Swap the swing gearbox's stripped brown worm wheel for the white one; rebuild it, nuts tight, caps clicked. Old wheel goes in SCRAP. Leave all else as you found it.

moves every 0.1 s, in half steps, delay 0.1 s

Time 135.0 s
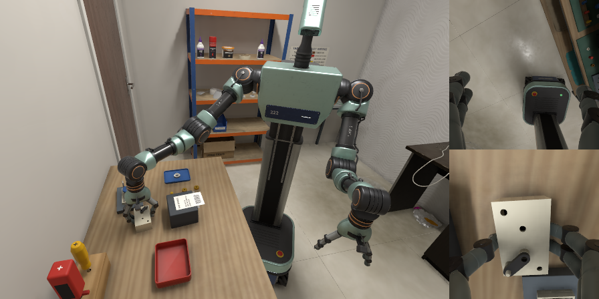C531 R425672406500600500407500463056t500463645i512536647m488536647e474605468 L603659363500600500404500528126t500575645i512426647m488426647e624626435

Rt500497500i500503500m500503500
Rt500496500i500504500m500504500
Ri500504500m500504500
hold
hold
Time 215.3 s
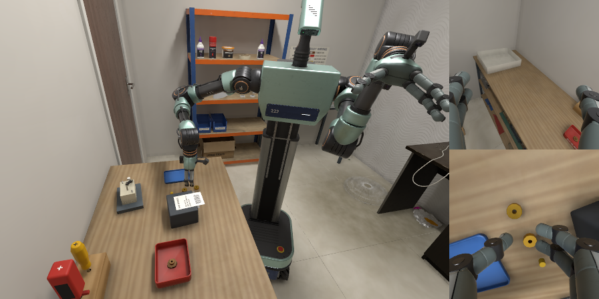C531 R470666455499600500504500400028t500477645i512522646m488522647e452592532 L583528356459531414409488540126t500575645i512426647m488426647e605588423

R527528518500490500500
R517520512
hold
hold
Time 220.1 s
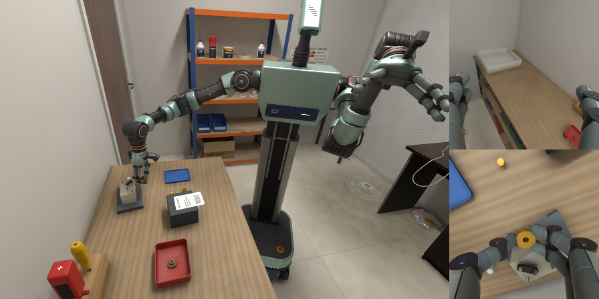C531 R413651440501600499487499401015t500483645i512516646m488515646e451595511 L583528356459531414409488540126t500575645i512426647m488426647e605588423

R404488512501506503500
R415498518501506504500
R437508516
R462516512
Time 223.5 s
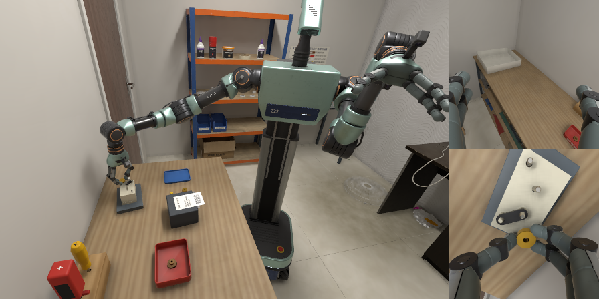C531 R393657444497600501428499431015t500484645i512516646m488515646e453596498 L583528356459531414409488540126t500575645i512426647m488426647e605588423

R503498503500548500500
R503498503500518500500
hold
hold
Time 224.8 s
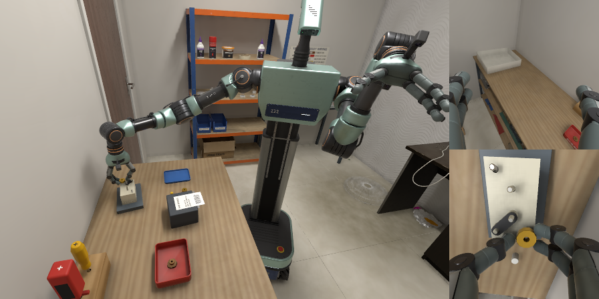C531 R394658444498600502411499454023t500480645i512520646m488519646e454596497 L583528356459531414409488540126t500575645i512426647m488426647e605588423

R504496501
R504494501
R506480502t500499500m500501500
R508466503
R508472503m500501500
Rt500499500m500501500
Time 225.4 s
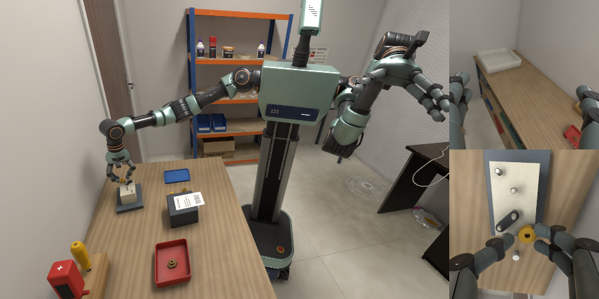C531 R394653444497600502411499454024t500479645i512520646m488520646e453595499 L583528356459531414409488540126t500575645i512426647m488426647e605588423

Rt500499501i500501501
hold
Rt500508500i500491500m500491500
Rt500514499i500485499m500486499
Rt500513499m500487499
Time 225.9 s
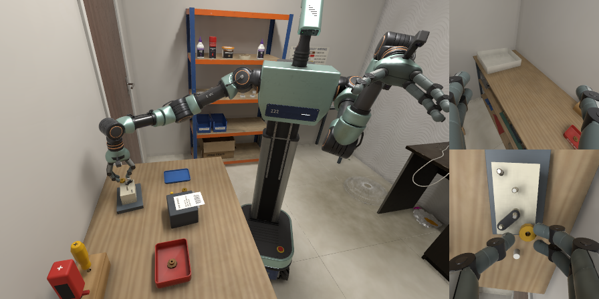C531 R394653444498600502411499454012t500485645i512514647m488514646e453595499 L583528356459531414409488540126t500575645i512426647m488426647e605588423

R503496503
hold
hold
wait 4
R502506501496546499500
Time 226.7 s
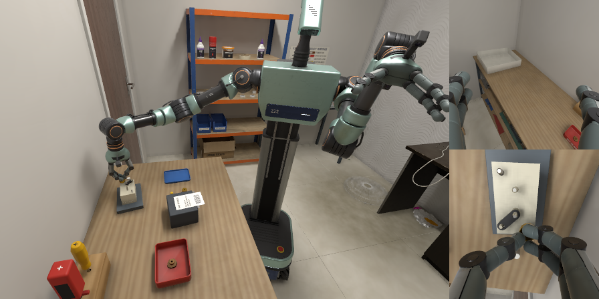C531 R394653444498600502411499454000t500493645i512506646m488506645e453595499 L583528356459531414409488540126t500575645i512426647m488426647e605588423

R501514498492594497500
R503512497494614498500
R503508497498618499500i500503501
R503508497499618497500i500504502
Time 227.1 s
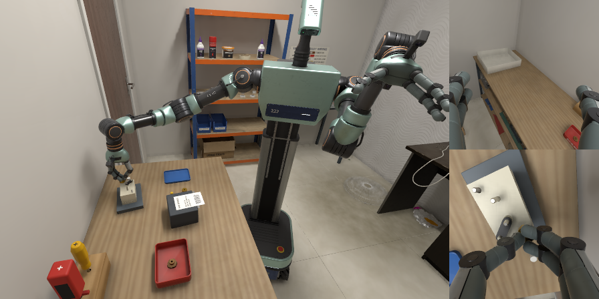C531 R394654443499600500401499515000t500492645i512504645m488506645e453595498 L584528357459530414409488540126t500575645i512426647m488426647e605588423

R501508496499618497500i500506502m500501502
R499508496498616499500t500501500i500507503m500502503
R499508497500616500500i500509503
R499508497500616500500m500503504
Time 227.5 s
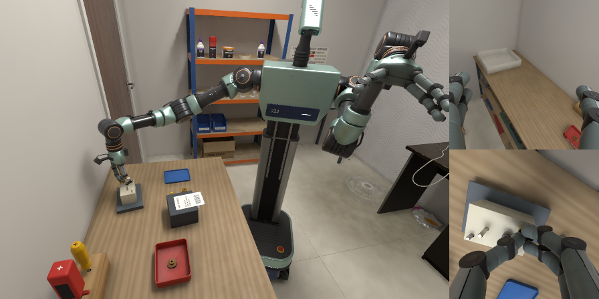C531 R394654443499600500447500585000t500493645i512506645m488505645e453595496 L584528357459531414409488540126t500575645i512426647m488426647e605588423

R498508499498616499500
R496500501498618499500
R497494501498602499500i500495499m500501499
R500494500500522500500i500491498m500502497
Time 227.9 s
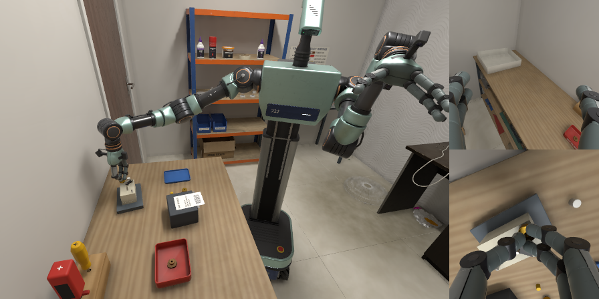C531 R393654442500600499525501597000t500493645i512512647m488506648e453594495 L584528356459531414409488540126t500575645i512426647m488426647e605588423

R504494501502436501500t500499500i500494498m500502497
R510492501499390502500m500500499
R511494504499382502500i500501500
R509496505500380500500m500499501
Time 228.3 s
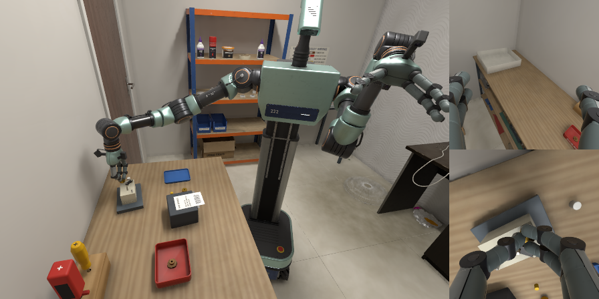C531 R393653442499600499483501599000t500492645i512505645m488507645e453595497 L583528356459531414409488540126t500575645i512426647m488426647e605588422

R506496506502378501500
R505498504500380500500
R504498506500380500500
R504496506499378502500
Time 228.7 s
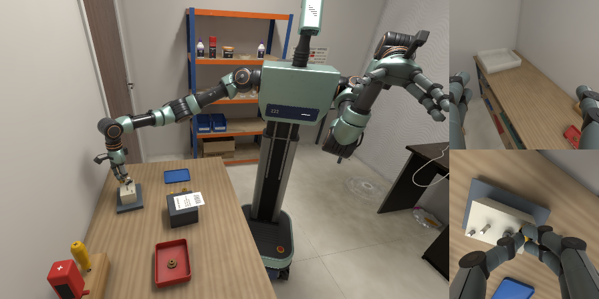C531 R394653443500600500414500550000t500492645i512506645m488507646e453595497 L583528356459531414409488540126t500575645i512426647m488426647e605588423

R506496508499376502500
R503496510502376501500
R502496507502378501500
R501498504500380500500
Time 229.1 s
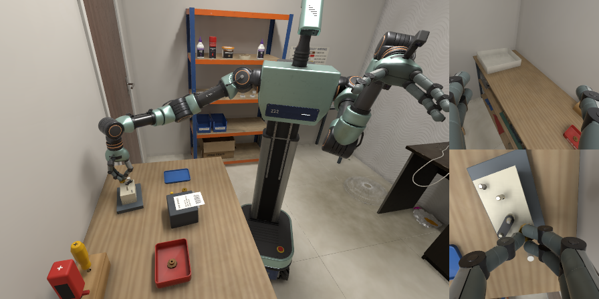C531 R394653444499600500406499465000t500492645i512506645m488507646e452595499 L583528357459531414409488540126t500575645i512426647m488426647e605588423

R500498506500384500500
R500498506500384500500
R500496506500382500500
R499496504500386500500
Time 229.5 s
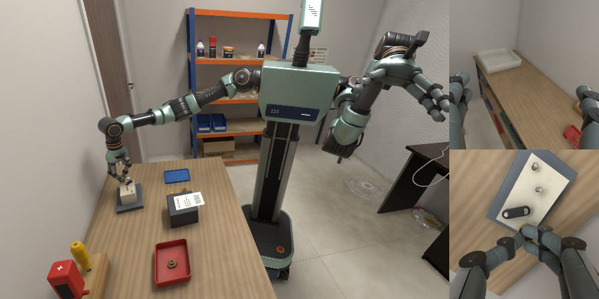C531 R393653444500600500463499407000t500492645i512506645m488507646e452594499 L583528356459531414409488540126t500575645i512426647m488426647e605588423

R499496502501384503500
R500498500501384503500
R500498500500384500500
R498496499500386500500
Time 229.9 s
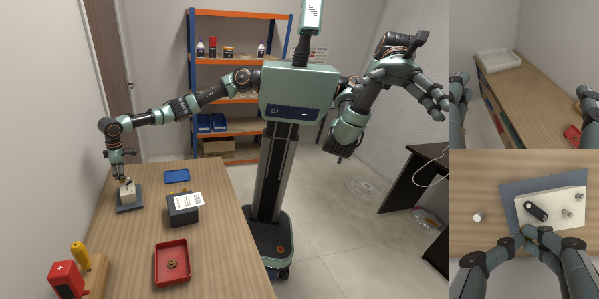C531 R392653444499600500544500410000t500492645i512506645m488507646e452594498 L583528356459531414409488540126t500575645i512426647m488426647e605588423

R500496500501386503500
R501496498501384503500
R501496498500384500500
R503496497500384500500
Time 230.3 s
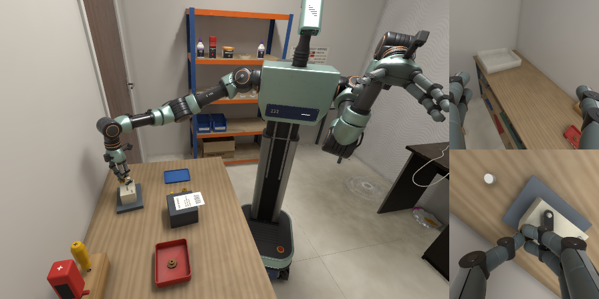C531 R392653444499600500596500473000t500492645i512506645m488507646e453594496 L583528356459531414409488540126t500575645i512426647m488426647e605588423

R505498498499386502500
R504498499501402503500
R502498501502446501500
R504498501500480500500
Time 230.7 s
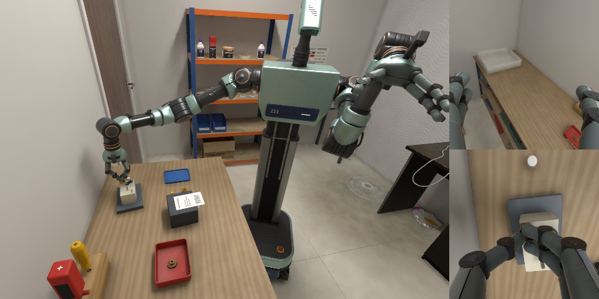C531 R392653443499600500590501544000t500492645i512506645m488507646e453594495 L583528356459531414409488540126t500575645i512426647m488426647e605588423

hold
hold
R502504505500550500500
R504512508501600498500
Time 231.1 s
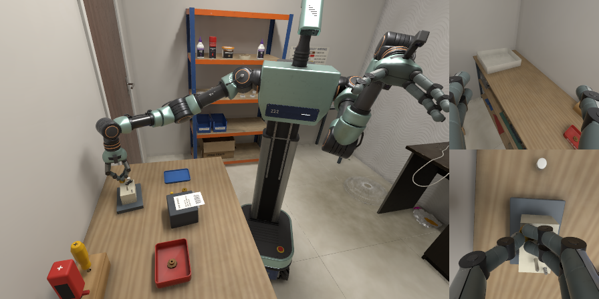C531 R392654443499600500590501544000t500492645i512506645m488507646e453594495 L583528356459531414409488540126t500575645i512426647m488426647e605588423

R504510506501622498500
R504508506500620500500i500502501
R504508506500618500500t500501500i500504502
R504508508500616500500i500506502m500500502
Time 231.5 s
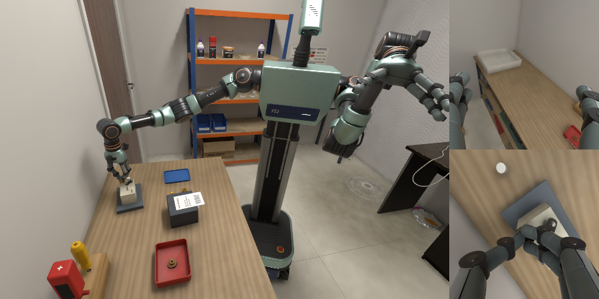C531 R392654444500600500592500462000t500492645i512504645m488506645e453594496 L584528357459531414409488540126t500575645i512426647m488426647e605588423

R504508506501618498500i500508503
R506508506501620498500t500501499i500509503
R507508505500618500500i500508503m500502502
R507510505500620500500
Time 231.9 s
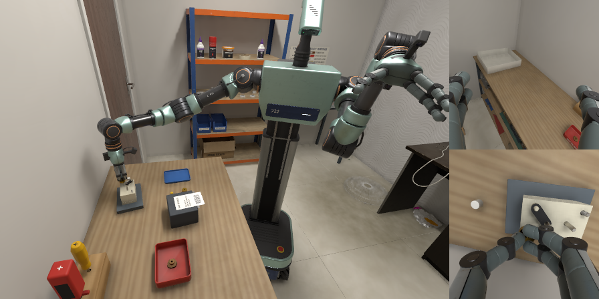C531 R393654444500600500533500406000t500493645i512507645m488505646e453594498 L584528356459531414409488540126t500575645i512426647m488426647e605588423

R507510505501620498500
R506510502501618498500t500500501i500498500m500501500
R506510502501620498500t500500501i500497500
R506510502501618498500i500496499m500501499
